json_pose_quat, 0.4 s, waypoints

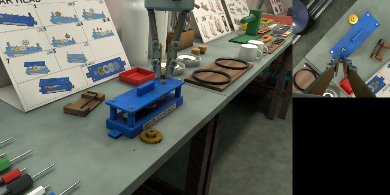R 842 182 91, 0 0 -100, 79 61 0, 14. Base. Camera 464 774 331, 53 -73 -42, -80 -60 4
{"arm": {"position": [0.842, 0.182, 0.091], "rotation": [0.000, -0.441, -0.897, -0.001], "gripper": 0.014}, "base": [0.000, 0.000, 0.000]}

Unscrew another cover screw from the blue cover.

{"arm": {"rotation": [0.000, -0.703, -0.711, -0.001]}}
